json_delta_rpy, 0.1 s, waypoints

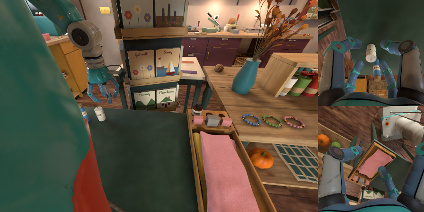R 360 -172 315, 0 2 -100, -57 82 1, 44, tips 0 -29 123, 96 0 109, 0 28 123, -95 0 110. L 209 510 130, 1 0 -100, -1 -100 0, 47, tips 0 31 123, 30 0 123, 0 -30 124, -30 0 123. Base. Head 52 38. Camera 129 68 398, 48 62 -62, 79 -61 0

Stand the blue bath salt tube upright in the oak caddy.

{"right": {"position": {"x": 1.0, "y": 0.2, "z": -0.5}, "rotation": {"roll": -0.5, "pitch": -0.2, "yaw": 0.0}, "grip": 0.36, "thumb": {"thumb_x": 0.0, "thumb_y": -0.8, "thumb_z": 0.0}, "index": {"index_x": -0.8, "index_y": 0.0, "index_z": 0.3}, "middle": {"middle_x": 0.0, "middle_y": 0.3, "middle_z": 0.1}, "ring": {"ring_x": -0.9, "ring_y": 0.0, "ring_z": -0.7}}, "left": {"position": {"x": -74.3, "y": 57.4, "z": 0.8}, "rotation": {"roll": -0.1, "pitch": -0.2, "yaw": 2.3}, "thumb": {"thumb_x": 0.0, "thumb_y": -0.2, "thumb_z": 0.0}, "index": {"index_x": 0.1, "index_y": 0.0, "index_z": -0.1}, "middle": {"middle_x": 0.0, "middle_y": -0.6, "middle_z": 0.0}, "ring": {"ring_x": -0.1, "ring_y": 0.0, "ring_z": -0.1}}, "base": {"forward": -0.2, "left": 0.1, "turn_left": -0.1}, "head": {"pan": -0.6, "tilt": 0.1}}
